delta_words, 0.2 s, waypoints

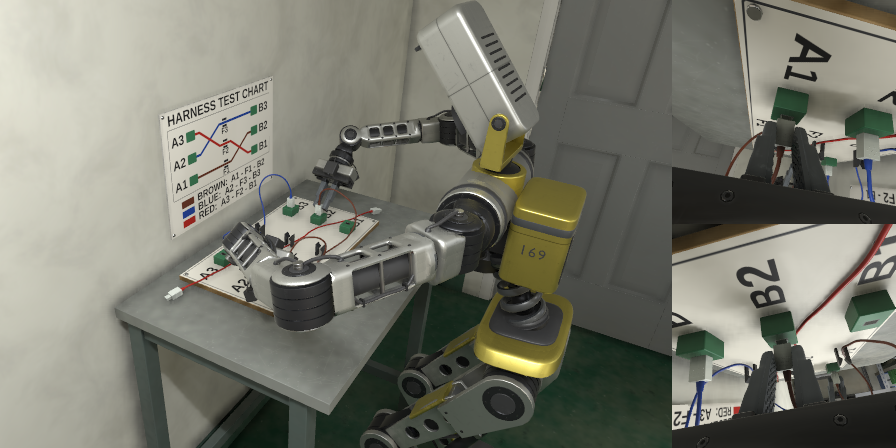R -2 685 1350, -35 70 -62, 88 1 -48, 17. L -74 685 1023, 34 70 63, -88 1 47, 17. Base. Camera 746, 3 48 88, 100 -6 0

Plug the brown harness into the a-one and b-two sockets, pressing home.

R down 13 near 1 tipright 1 close 17 L right 1 down 12 tipnear 1 close 17 B500500500
